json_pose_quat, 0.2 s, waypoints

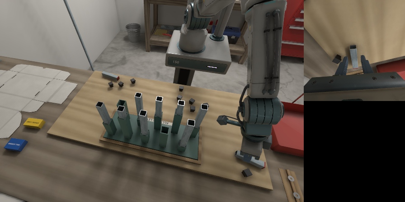R 624 247 56, 8 30 -95, -97 25 0, 36. Base. Camera 873 -30 559, -61 -16 -77, -24 97 -1
{"arm": {"position": [0.624, 0.247, 0.056], "rotation": [0.127, -0.603, 0.782, 0.096], "gripper": 0.036}, "base": [0.000, 0.000, 0.000]}

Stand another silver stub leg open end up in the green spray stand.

{"arm": {"position": [0.625, 0.247, 0.033], "rotation": [0.126, -0.604, 0.781, 0.097]}}
